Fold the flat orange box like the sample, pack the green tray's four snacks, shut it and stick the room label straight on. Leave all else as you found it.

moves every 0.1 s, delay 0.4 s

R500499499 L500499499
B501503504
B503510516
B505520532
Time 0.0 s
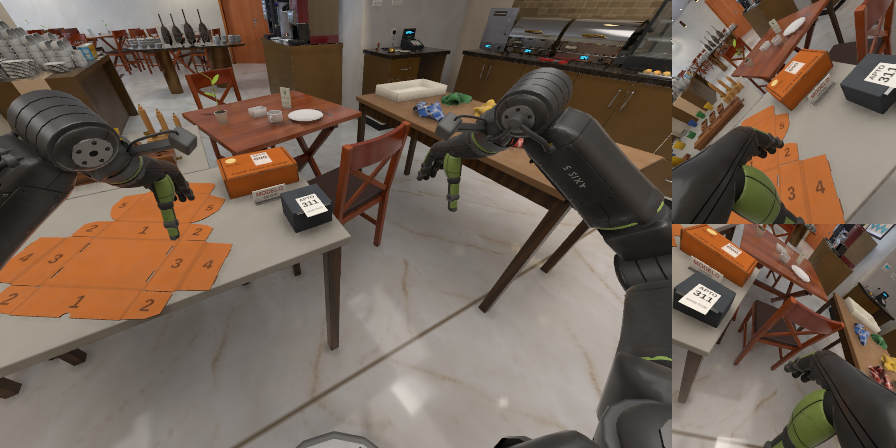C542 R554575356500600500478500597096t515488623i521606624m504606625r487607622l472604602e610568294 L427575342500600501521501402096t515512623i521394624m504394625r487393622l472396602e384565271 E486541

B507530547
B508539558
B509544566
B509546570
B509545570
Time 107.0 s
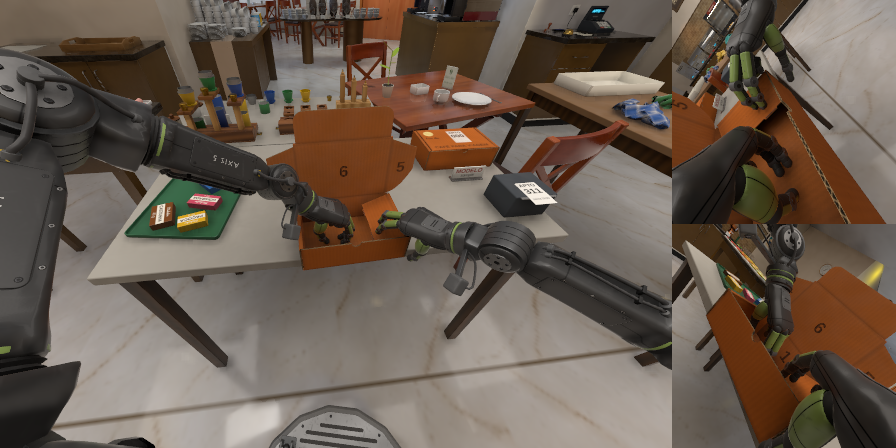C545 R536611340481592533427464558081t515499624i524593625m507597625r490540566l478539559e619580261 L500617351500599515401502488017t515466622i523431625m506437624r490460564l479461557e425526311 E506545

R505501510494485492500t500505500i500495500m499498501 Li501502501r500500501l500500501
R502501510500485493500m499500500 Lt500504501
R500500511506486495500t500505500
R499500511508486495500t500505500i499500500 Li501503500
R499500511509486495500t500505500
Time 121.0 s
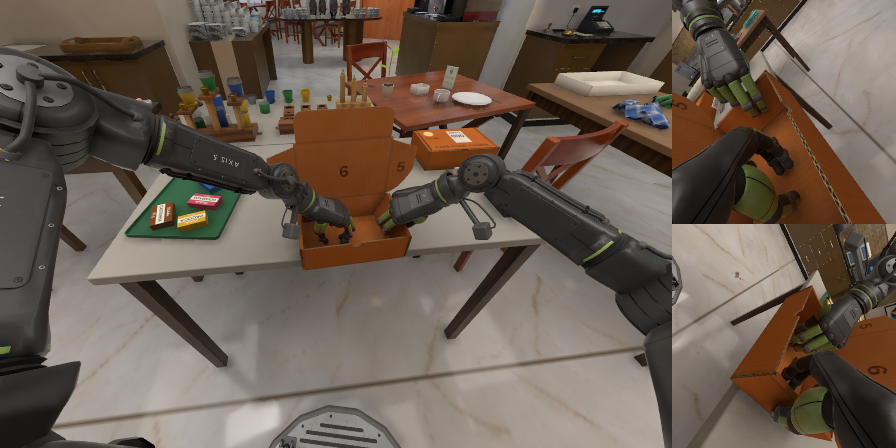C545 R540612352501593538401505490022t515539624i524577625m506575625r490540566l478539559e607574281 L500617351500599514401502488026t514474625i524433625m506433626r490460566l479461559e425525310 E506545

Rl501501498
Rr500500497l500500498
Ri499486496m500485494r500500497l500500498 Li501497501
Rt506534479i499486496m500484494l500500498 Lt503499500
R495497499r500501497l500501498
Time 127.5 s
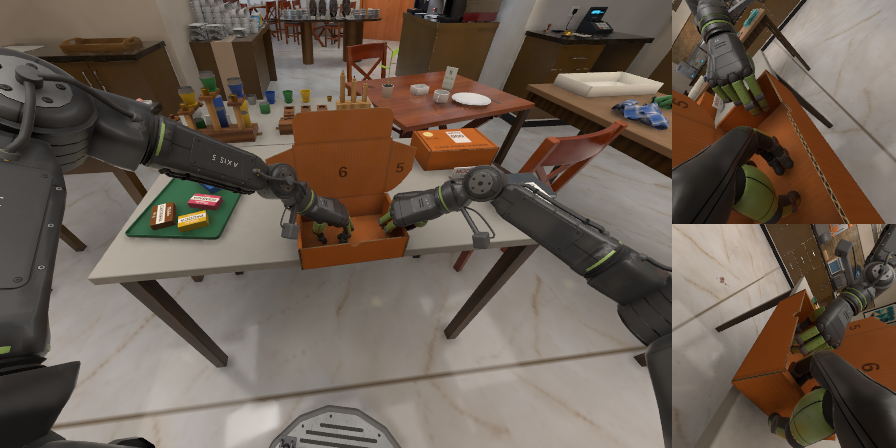C545 R539614353490591540401493490022t515529624i524565625m506565625r490538563l478539559e608577279 L499617352499599515401501488026t514474624i524432625m506433626r490460566l479461559e425525311 E506545

Rr499505511 Li503486502
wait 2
R499503500 L500489498t502500500
R500492499t500504500i500496500m500496500r500501506 L500467498499500501500
R500491500r500499500 L500459500504497495500t501500500i500502500
Rt500504500i500495500r500498495 L498466497508495490500t499500500i498511499
Rt500504500i500495500m500496500r500498495 L497472495510493487500i498512499
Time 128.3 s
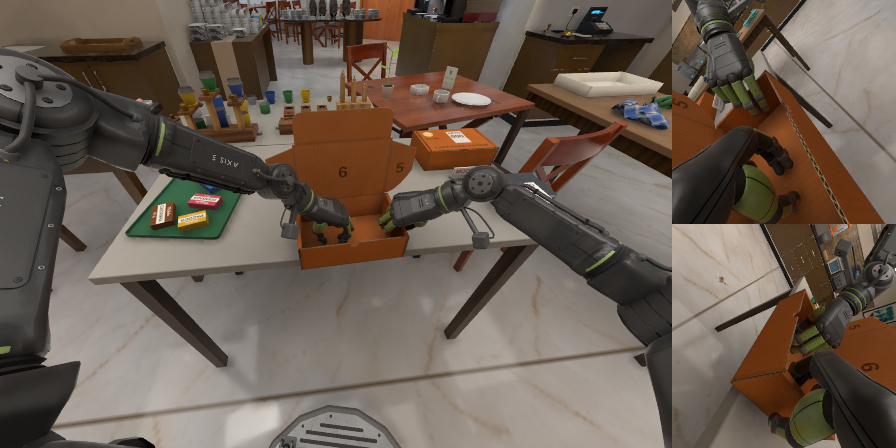C545 R539613353490592539401493490022t515529624i524565625m506565625r490542568l478539560e608577278 L499616350499599513401500488031t515474624i525424627m506433626r490460566l479461559e425524310 E506545

Rt500504500i500495500m500496500 L496473496510493486500i498508499
Rt500504500i500495500m500496500 L495475496509493486500
R501500498500501500500t500504500i500495500m500496500 L494475496509493487500
R502500488500505500500t500503499i499498499m500499499 L493476494509493487500
R504500477500509500500t501512496i498495498m500496498r500501498l501501498 L493476493510494486500
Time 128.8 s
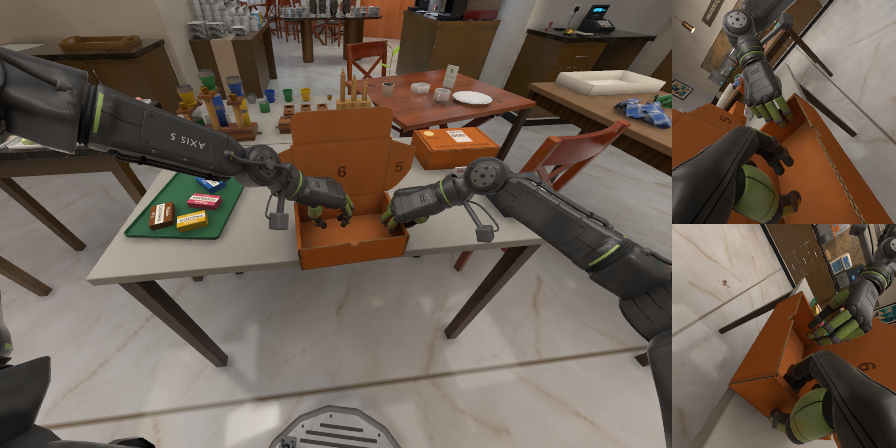C545 R539611352491592537401495490010t515534624i524558625m506560625r490540566l478539560e608575278 L499598349514595527404520480027t515474624i524431626m506433626r490460566l479461559e414515301 E506545

R505500471500511500500t503520492i498491496m500492496r500500497 L492477492510494486500
R504500470500512500500t503522491i498489496m500491496r500500497l501501497 L491479492508493488500t500505500i500494500m500494500
R504500471500512500500i498488495m499490495r500500497 L489488491499494497500t500517500i500483500m500482500e491494487
R504500474499511500500r500500497l501500498 L488497490490495505500t500518500i500482500m500482500e501482487
R503500483499507500500r500500497l500500498 L490501490488496507500e503484490
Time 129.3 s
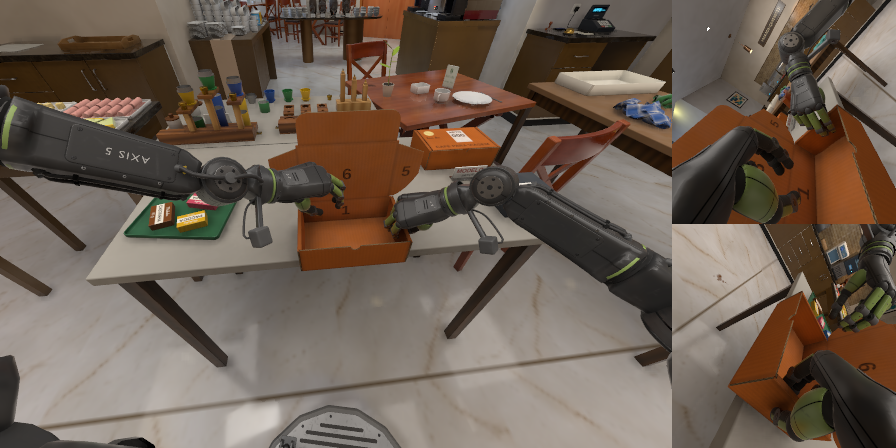C545 R540612344496592538400495501005t515537624i523556625m506558625r490541564l479539558e614575271 L496585347533583545416547475026t515474624i523433626m506433626r490460566l479461559e400518293 E506545

Rr500500497l500500498 L492501492490496505500i500495499e501490493
L492501493491497505500e500493494
Rm500491496r500501497l500501498 L492501493492497505500t500501500e501494495
L493500493492497504500e501494495
L493500493492497504500e501494495
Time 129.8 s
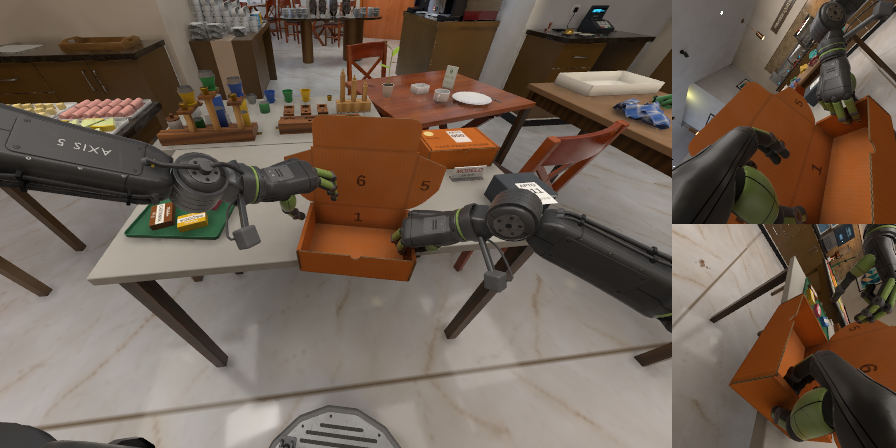C545 R542612334502593538402495517004t515537624i524556625m505557624r490540560l479540555e620574264 L490583343526589538417541462063t515492625i523414626m506414626r490460566l479461559e397513287 E506545

Rr500501498l500501498 L493500494492497505500e501495496
L493500493492497505500e502494496
L491501491490497506500e502494496
Rr499502499 L489502490488496507500e497501498
L488503489486495508500e492511502
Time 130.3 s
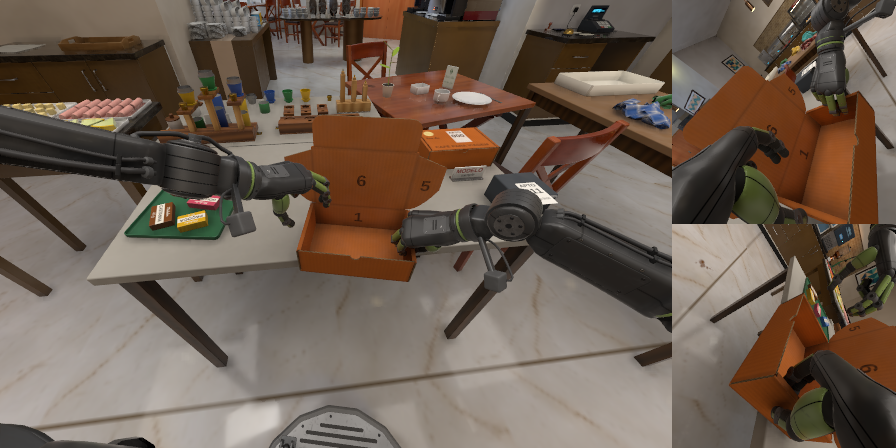C545 R542612334502593538401495517004t515537624i524556625m506557624r490541557l478541552e620574264 L485584340517595526417528452065t515493624i524414625m506414626r490460566l479461559e397510285 E506545

L486503488485495508500e489517504
L489501490489497506500e492514504
L495500495495499503500e497505502
hold
hold
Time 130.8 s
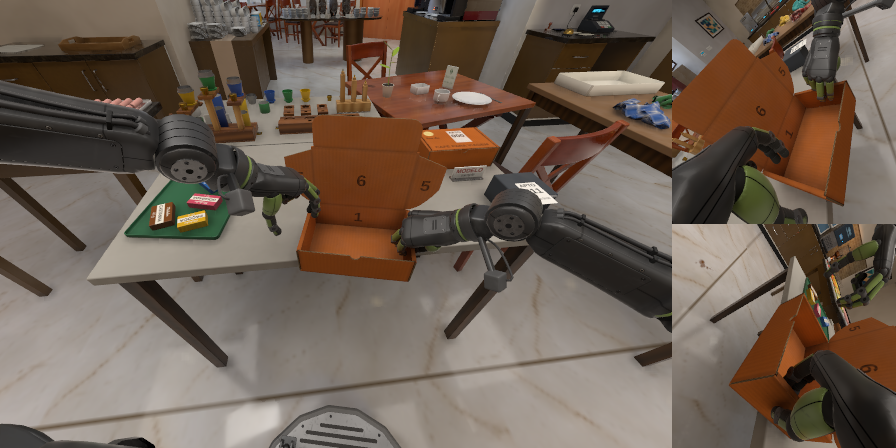C545 R542612334502593538401495516004t515537624i524556625m506557624r490543556l478542551e620574264 L479585334502600505419504441065t515493624i524414625m506414626r490460566l479461559e395513284 E506545

hold
hold
L500498499
R500500499e501496499 L500496499e500497500
Re500493499 L500491499e500492500
Re500491498 L500487499e500487500
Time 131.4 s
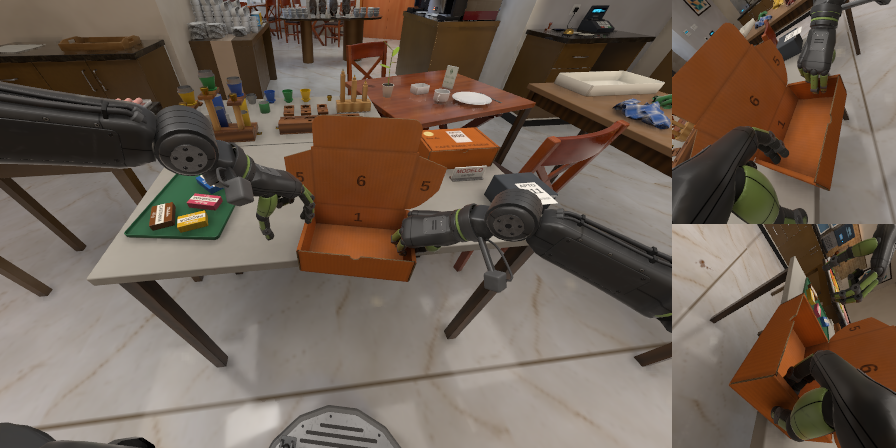C545 R542612334502593538401495516004t515537624i524556625m506557624r490543556l478542551e620574264 L478586333499600500420499441065t515493624i524414625m506414626r490460566l479461559e394514285 E506545

R500501500e499491498 L500484499e500484500
Re499490498 L500482499e500483500
Re499490498 L500482499e500483501
R500500499e499490498 L500484500e500484501
Re499492499 L500487500e500487500
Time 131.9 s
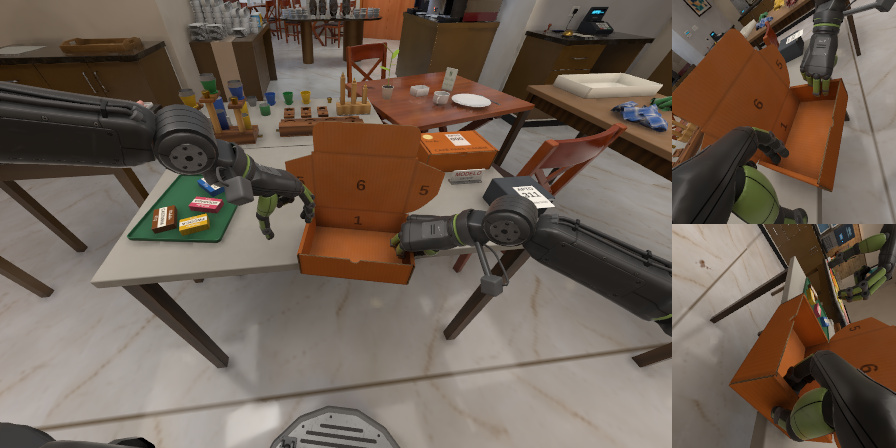C545 R542617334502593538401495516004t515537624i524556625m506557624r490543556l478542551e620575263 L478585333499600500420500441065t515493624i524414625m506414626r490460566l479461559e394514285 E506545

R500499500e499495499 L500490499e500491500
Re500498500 Le500496500
hold
hold
hold
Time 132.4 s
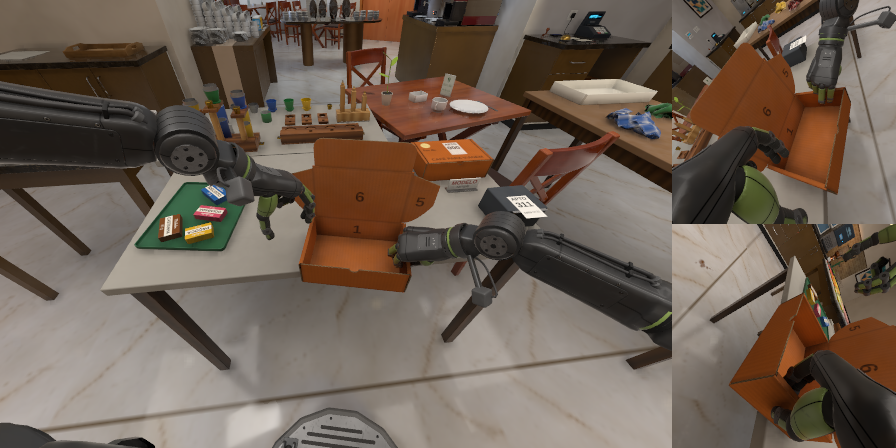C545 R542624334502593538401495516004t515537624i524556625m506557624r490543556l478542551e619578262 L478585333499600500420500441065t515493624i524414625m506414626r490460566l479461559e394514285 E506545

hold
Le494510503
Le489522506
Le486529507
Le489529507
L499499499e491528507
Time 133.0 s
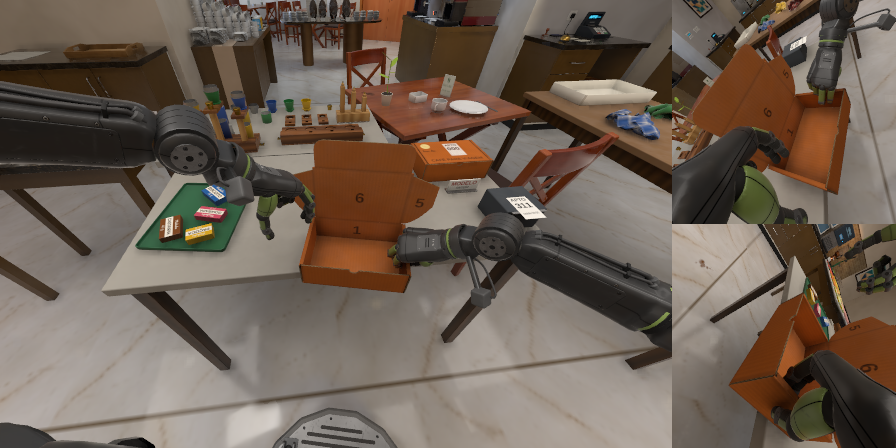C545 R542624334502593538401495516004t515537624i524556625m506557624r490543556l478542551e619578263 L478585333499600500419500441065t515493624i524414625m506414626r490460566l479461559e393516285 E506545

Le493527507
Le495527507
Le495527506
L499499499e498525506
Le499526506
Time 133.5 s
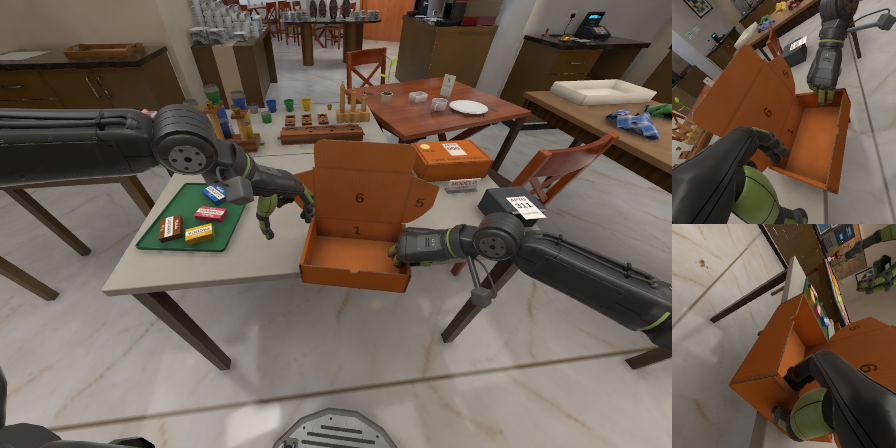C545 R542624334502593538401495516004t515537624i524556625m506557624r490543556l478542551e619578262 L478585333499600500419500441065t515493624i524414625m506414626r490460566l479461559e388531289 E506545

Le500526506
Le501526506
Le503523506
L500500499e504524506
Le505525507
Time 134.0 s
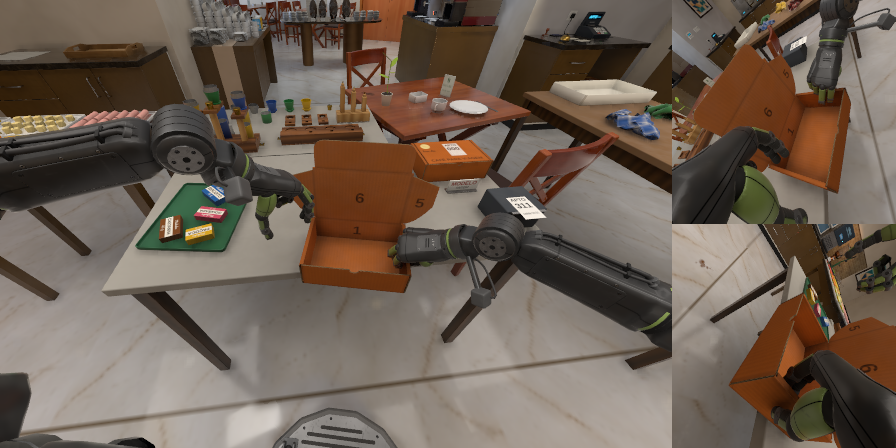C545 R542624334502593538401495516004t515537624i524556625m506557624r490543556l478542551e619578262 L478585333500600500419500441065t515493624i524414625m506414626r490460566l479461559e386545292 E506545

Le507526507
Le509530508
Re500500500 L500499499500500501500e513546510
Le515551511
L498501500
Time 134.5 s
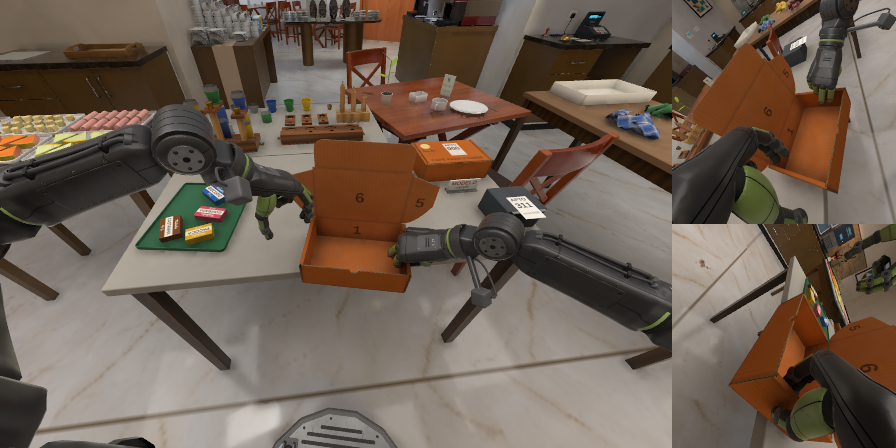C545 R542624334502593538401495516004t515537624i524556625m506557624r490543556l478542551e619578262 L478585333500600500419500441065t515493624i524414625m506414626r490460566l479461559e387553294 E506545

R500500499 L498499500500499500500
hold
hold
hold
B502505498
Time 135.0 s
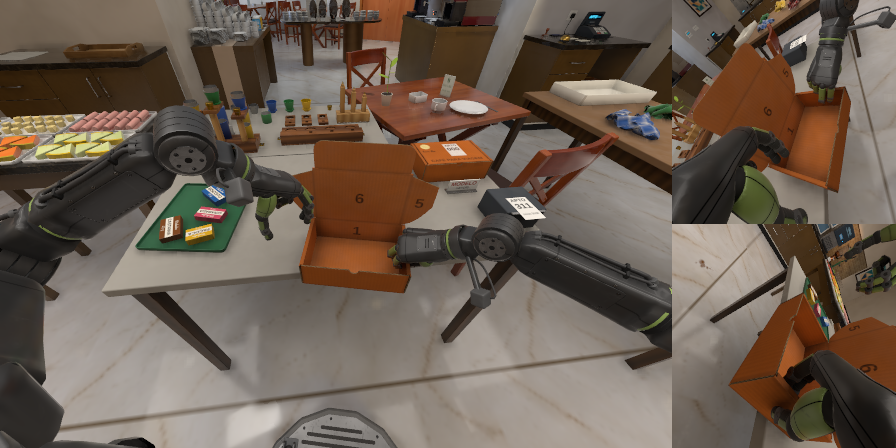C545 R542625334502593538401495516004t515537624i524556625m506557624r490543556l478542551e619578262 L477586333499600500420499440065t515493624i524414625m506414626r490460566l479461559e391567296 E506545

B506515495
L499500500 B511528490
B516539486
B520548483
B523555481
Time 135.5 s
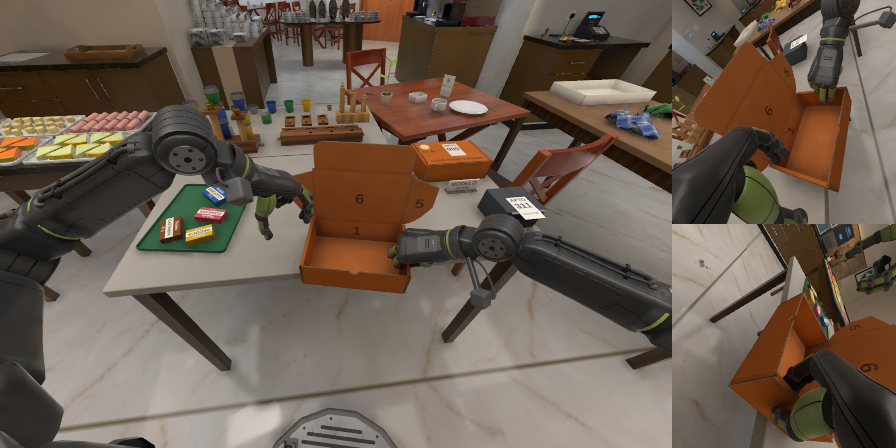C545 R541625334501593538401495516004t515537624i524556625m506557624r490543556l478542551e618578263 L477585333499600500420499440065t515493624i524414625m506414626r490460566l479461559e389567297 E506545

B524558479
B524558479
B523555480
B521550482
B517541485
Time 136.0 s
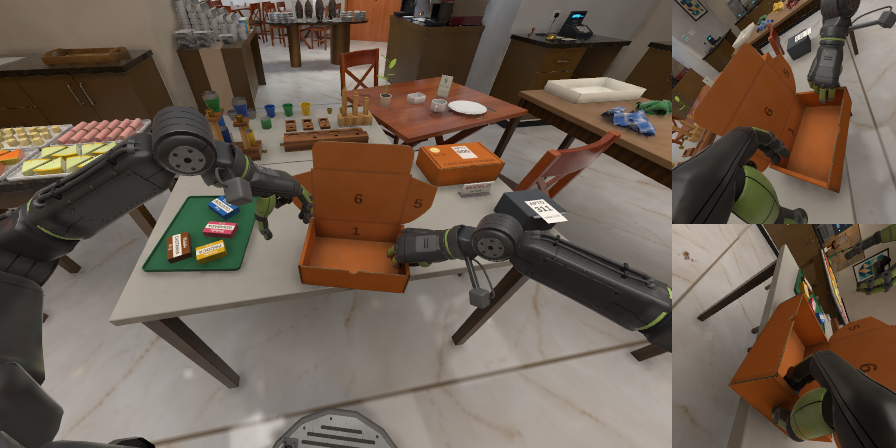C545 R542625334502593538401495516004t515537624i524556625m506557624r490543556l478542551e619578263 L478586333499600500420499440065t515493624i524414625m506414626r490460566l479461559e391567297 E506545

B513531489
B508519493
hold
hold
hold
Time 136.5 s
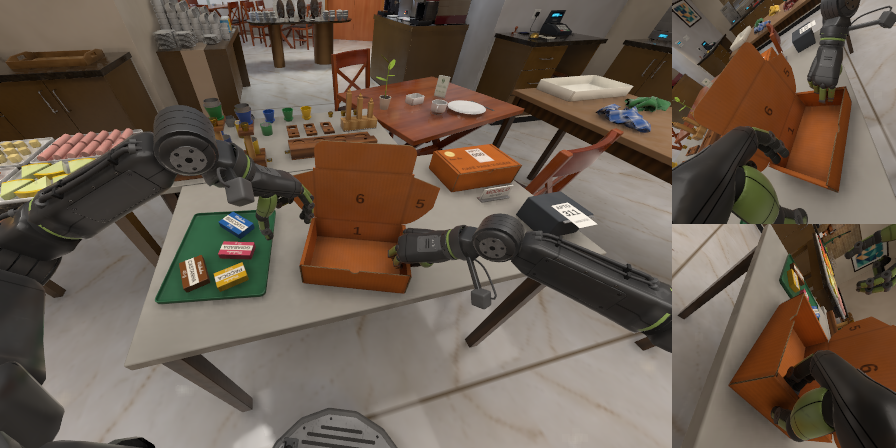C545 R543625333502593537401496516004t515537624i524556625m506557624r490543556l478542551e621578261 L478586332500600499420500440065t515493624i524414625m506414626r490460566l479461559e393566296 E506545

hold
hold
hold
hold
hold
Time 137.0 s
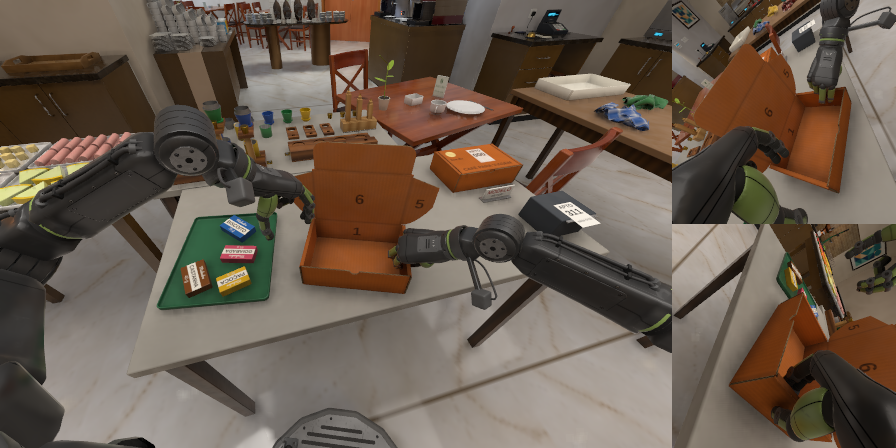C545 R542625334501593538401495516004t515537624i524556625m506557624r490543556l478542551e619578263 L478586333499600500420499440065t515493624i524414625m506414626r490460566l479461559e390567297 E506545

R500499499
L500499499 E511498
E534495
E560491
E573489
E563490
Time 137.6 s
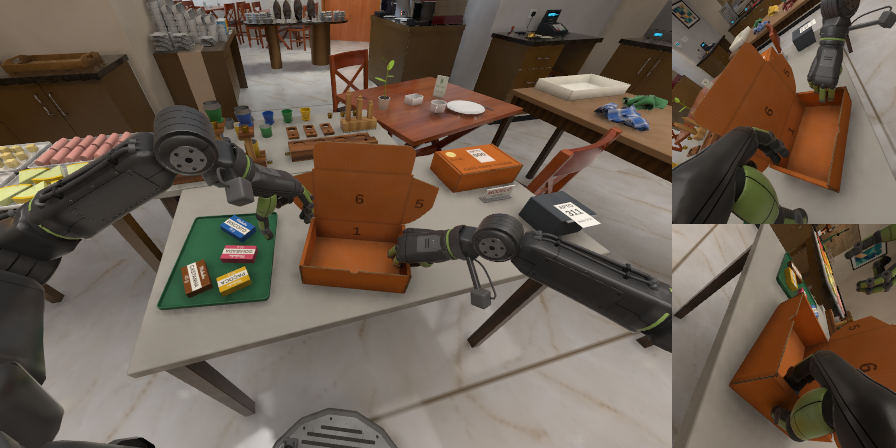C545 R542625334502593538401495517004t515537624i524556625m506557624r490543556l478542551e619578262 L478586333499600500420499440065t515493624i524414625m506414626r490460566l479461559e391567297 E506545

hold
hold
hold
hold
hold
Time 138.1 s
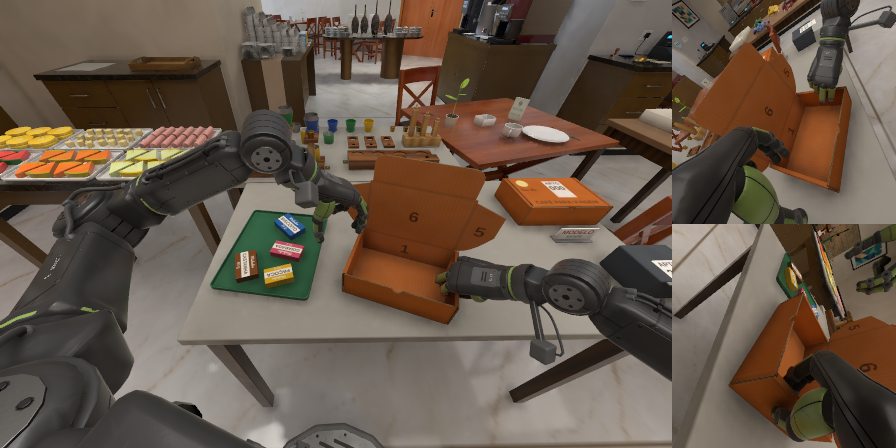C543 R571626316512593535410495544004t515537624i524556625m506557624r490543556l478542551e624579225 L509587334499600500406499466065t515493624i524414625m506414626r490460566l479461559e416568324 E523542

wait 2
Rt502512496i499493497m500495498 L490506515501497501500t500504500i500496500m500496500
Rt500501500i500499500m500499500 L480512532503494501500
Rt500498500i500502500m500502500 L475516539504493501500t500503500
R500497499t500496500i500504500m500504500 L475515538504494502500
R500486499t500492500i500511500m500510500r500499502l500500501 L476515538503494502500
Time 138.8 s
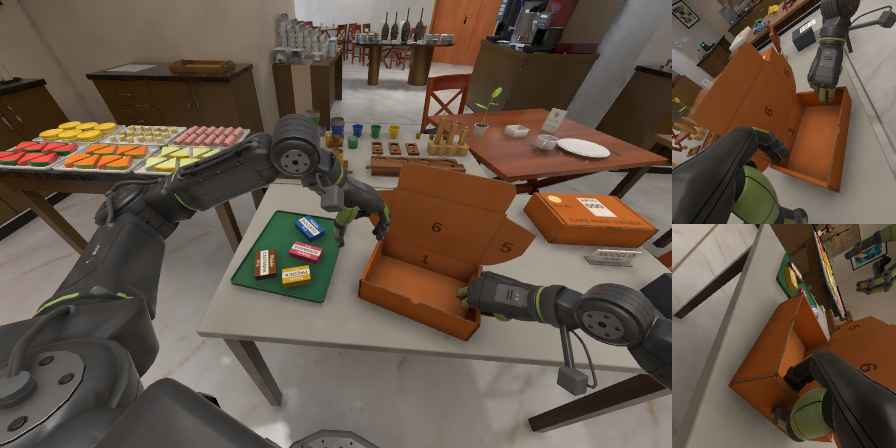C542 R574626313514593535412495548004t515537624i524556625m506557624r490543556l478542551e624579220 L513587334499600500405499470065t515493624i524414625m506414626r490460566l479461559e418568327 E525542

R500473499t500491500i500511500m500509500r500498504l501498503 L476515538503493502500
R500467499t500494500i500507500m500505500r501497505l501498506 L476515538504493502500
R500468499500501501500t500495500i500504500m500504500r500499506l500499503 L476515537504494501500
R502474500498504506500t500487500i500513500m500513500l500500502 L476515537504494501500
R506480501496507512500r500501503l500500502 L476515537504493502500
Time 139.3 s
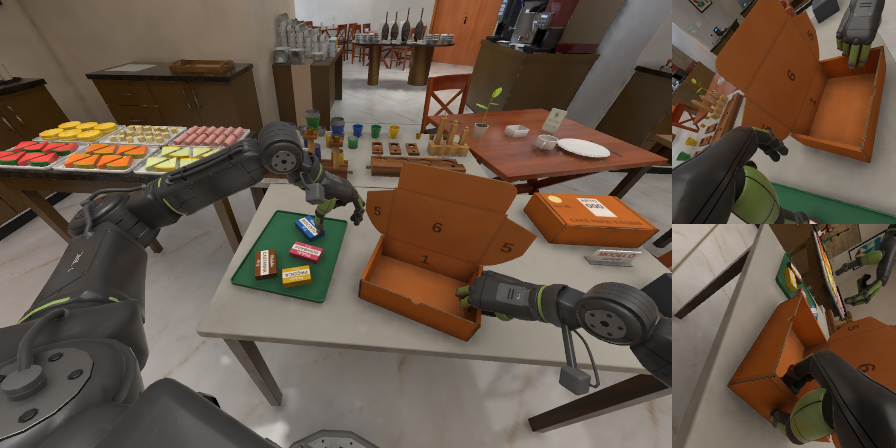C542 R574622313514593535412495548018t515531624i524563625m506564625r490543557l478542552e625577220 L501596355496600505409499458072t515496625i524410625m507410626r490460566l479461559e410570322 E525542

R508484501494509515500t500490500r500500502 L478516537504493502500
R509485500494510515500r500500502 L479519535504493502500
R510486498495510515500l501500502 L483527527503495501500
R512488496495510515500r500499501 L489532517502497501500e501507499
R513490495495510515500r500499501 L494522508
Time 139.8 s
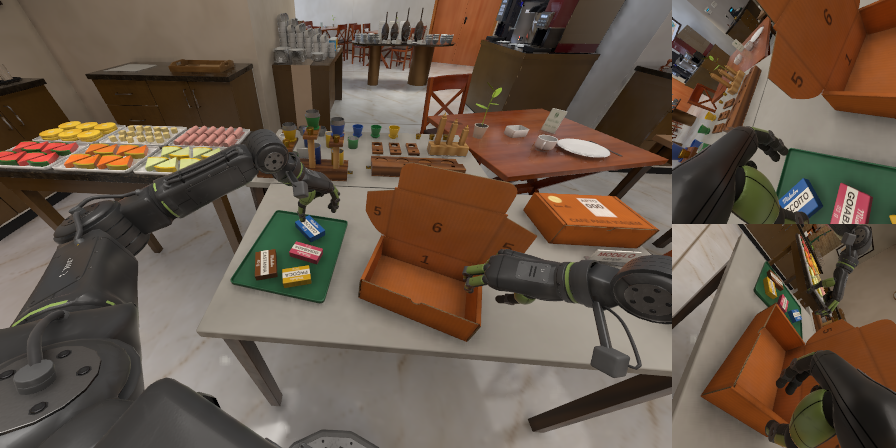C542 R576609313505595531417487554048t515516624i524579625m506579625r490541564l478540557e626574220 L488605377492599511415499447072t515496625i524410625m507410626r490460566l479461559e408572320 E525542

R514491494495510515500 L498506502501499500500
R515492492495510514500
R515494491495510514500l500499500
R514495491495509515500
R514495492495509515500
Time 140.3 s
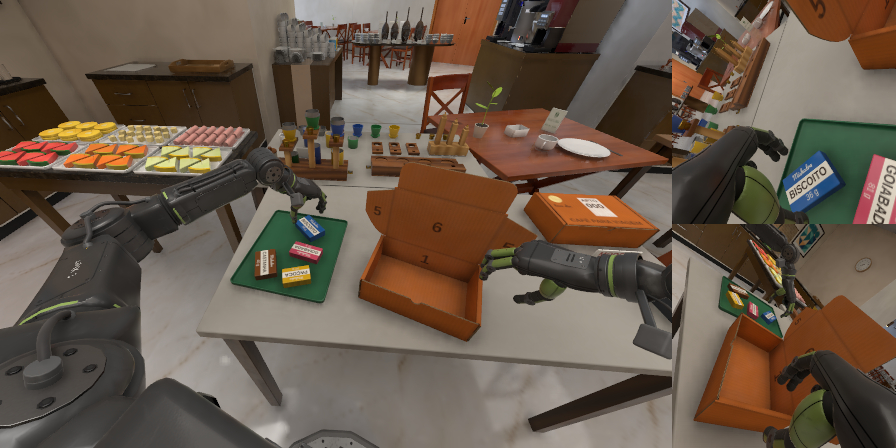C542 R581602312483596522435472570052t515513624i524581625m506580625r490540566l479540559e627573213 L482617388490599514419500442072t515496625i524410625m507410626r490460566l479461559e408574319 E525542

R514495492494510515500
R514496491494510515500e501495484
R514496491495510515500
R515496491495510514500
R515497492495509514500
